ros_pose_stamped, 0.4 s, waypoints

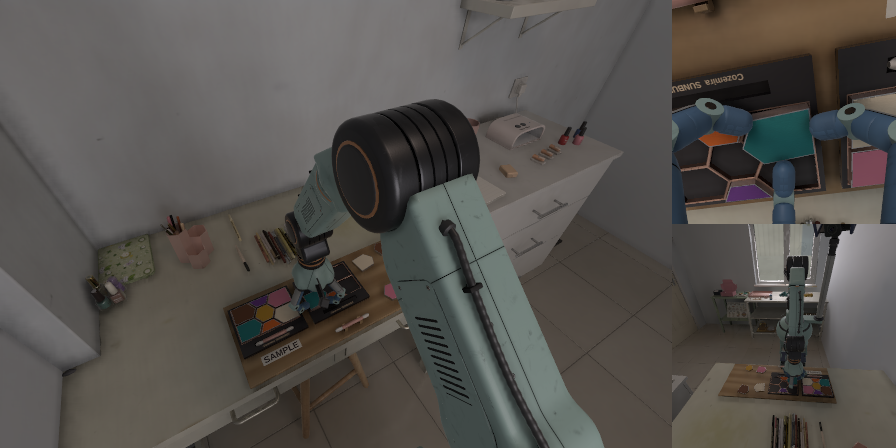R 471 13 773, 0 0 -100, 63 78 0, 45, tips 0 -34 134, 25 15 133, -24 14 132. Base. Camera 50 172 1447, 65 -33 -68, -46 -89 0
pose: {position: {x: 0.4713, y: 0.0130, z: 0.7729}, orientation: {x: 0.334, y: 0.943, z: -0.001, w: 0.001}}
gripper: {position: 0.0445}
thumb: {thumb_x: 0.0000, thumb_y: -0.0339, thumb_z: 0.1338}
index: {index_x: 0.0251, index_y: 0.0147, index_z: 0.1325}
middle: {middle_x: -0.0241, middle_y: 0.0138, middle_z: 0.1321}
base: {forward: 0.0000, left: 0.0000, turn_left: 0.000}

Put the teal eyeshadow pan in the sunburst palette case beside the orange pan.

pose: {position: {x: 0.4712, y: 0.0131, z: 0.7711}, orientation: {x: 0.334, y: 0.943, z: 0.001, w: 0.001}}
gripper: {position: 0.0512}
thumb: {thumb_x: 0.0000, thumb_y: -0.0369, thumb_z: 0.1367}
index: {index_x: 0.0281, index_y: 0.0167, index_z: 0.1325}
middle: {middle_x: -0.0271, middle_y: 0.0158, middle_z: 0.1321}
base: {forward: 0.0001, left: 0.0000, turn_left: 0.000}
